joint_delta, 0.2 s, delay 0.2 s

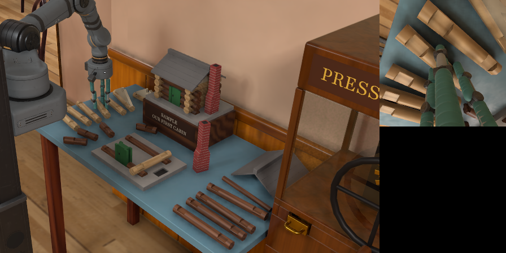R joints -64 47 70 82 -9 33 -63, 534 265 22, 0 -1 -100, 95 -30 1, 39. Torso joints 863. Base. Camera -585 -1221 997, 65 57 -50, 69 -73 7

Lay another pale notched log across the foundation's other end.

R498503484512499505497490 B500500500
